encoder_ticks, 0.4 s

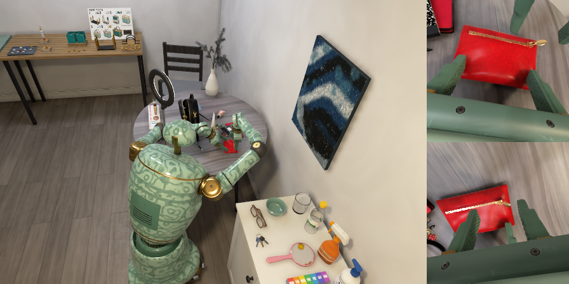R joints 143 26 -111 84 -97 101 78, 648 -142 62, 0 1 -100, -84 -55 0, 54. L joints 101 21 -71 102 -140 69 3, 652 -73 25, 42 -63 -65, -84 -54 -2, 87. Torso joints 48. Base. Camera -612 -643 1306, 65 34 -68, 51 -86 5
3675,2347,786,3005,942,3197,2936,54,3192,2282,1236,3209,450,2837,2082,87,48,0,0,2048

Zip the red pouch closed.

3675,2346,786,3003,942,3197,2935,54,3177,2282,1230,3204,443,2825,2083,88,47,0,0,2048
